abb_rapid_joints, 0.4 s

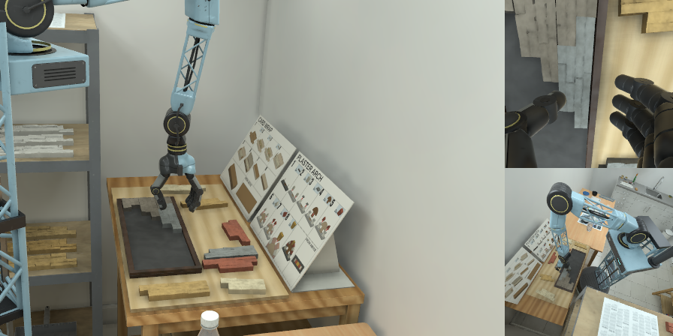R joints 14 72 8 117 32 -13 -14, 526 -51 87, 3 0 -100, 87 -49 3, 65, tips 0 -45 175, 30 44 178, 0 44 178, -30 44 178. Torso joints 886. Camera -619 -1417 870, 69 63 -34, 69 -72 8
MoveAbsJ [14.2,71.7,7.5,117.4,31.8,-12.6,-13.6], vmax, fine, tool0;
g_MoveTo 65.2;
Set_thumb [0.0,-44.5,175.3];
Set_index [30.3,43.6,177.8];
Set_middle [0.0,44.0,178.0];
Set_ring [-30.3,44.2,178.1];
Set_torso [885.9];

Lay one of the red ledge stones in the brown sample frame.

MoveAbsJ [20.1,72.4,9.2,119.3,23.2,-30.4,-11.6], vmax, fine, tool0;
g_MoveTo 66.4;
Set_thumb [0.0,-45.8,175.3];
Set_index [30.3,43.7,177.9];
Set_ring [-30.3,43.2,178.1];
Set_torso [884.8];
